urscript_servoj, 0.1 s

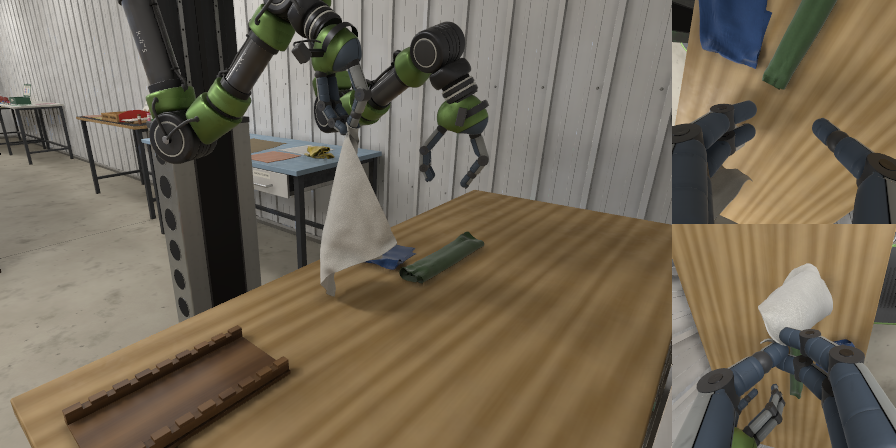R joints -26 6 134 -18 -88 -166, 496 -72 1199, 24 1 -97, -97 -6 -24, 0, tips 0 -5 144, 12 5 147, -12 -3 144. L joints -14 19 100 -18 -93 -148, 580 122 1087, -14 -6 -99, 91 39 -15, 50, tips 0 35 146, 12 -32 147, -12 -33 147. Torso joints 788. Base. Camera 974 -609 1279, -65 68 -34, 73 69 -1
servoj([-0.4557, 0.0999, 2.3467, -0.3220, -1.5411, -2.8917]) # right
rq_move(255) # right
set_thumb([0.000, -0.005, 0.144]) # right
set_index([0.012, 0.005, 0.147]) # right
set_middle([-0.012, -0.003, 0.144]) # right
servoj([-0.2376, 0.3356, 1.7379, -0.3163, -1.6161, -2.5858]) # left
rq_move(153) # left
set_thumb([0.000, 0.035, 0.146]) # left
set_index([0.012, -0.032, 0.147]) # left
set_middle([-0.012, -0.033, 0.147]) # left
set_torso([0.788])
set_base([0.000, 0.000, 0.0000])

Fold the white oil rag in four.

servoj([-0.4728, 0.0901, 2.3571, -0.2903, -1.5263, -2.9205]) # right
set_thumb([0.000, 0.022, 0.127]) # right
set_index([0.012, -0.021, 0.133]) # right
set_middle([-0.012, -0.021, 0.133]) # right
servoj([-0.2215, 0.3423, 1.7151, -0.3117, -1.6221, -2.5734]) # left
set_thumb([0.000, 0.034, 0.146]) # left
set_index([0.012, -0.033, 0.147]) # left
set_middle([-0.012, -0.034, 0.147]) # left
set_base([0.000, 0.000, 0.0002])
